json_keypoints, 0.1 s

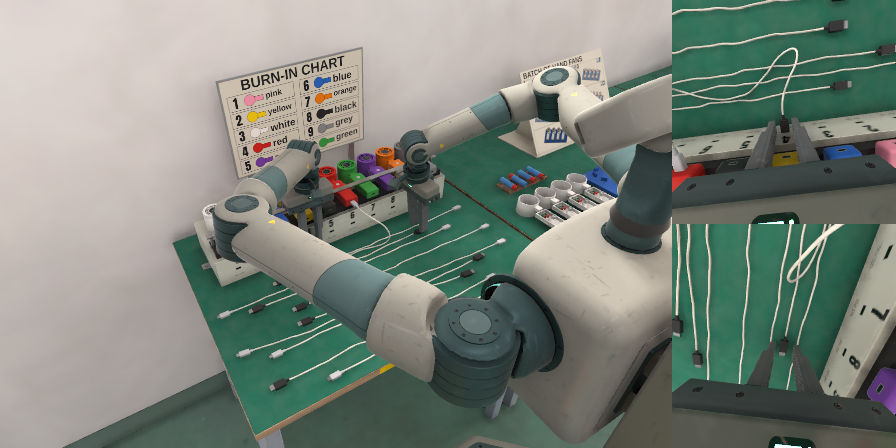R 638 -133 835, 1 -12 -99, 100 4 0, 31. L 719 169 859, -1 0 -100, -1 100 0, 29. Base. Camera -161 535 1657, 70 -35 -62, -49 -87 -5
{"right": {"points": [636.9, -118.7, 954.0, 612.4, -133.7, 834.7, 663.4, -131.7, 834.9]}, "left": {"points": [719.2, 168.7, 979.2, 718.3, 193.2, 859.2, 718.7, 144.2, 859.2]}, "base": [0.0, 0.0, 0.000]}

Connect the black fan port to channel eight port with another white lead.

{"right": {"points": [636.9, -118.5, 953.9, 612.3, -133.6, 834.6, 663.3, -131.5, 834.8]}, "left": {"points": [709.9, 169.3, 1015.3, 708.9, 193.7, 895.3, 709.4, 144.7, 895.3]}}
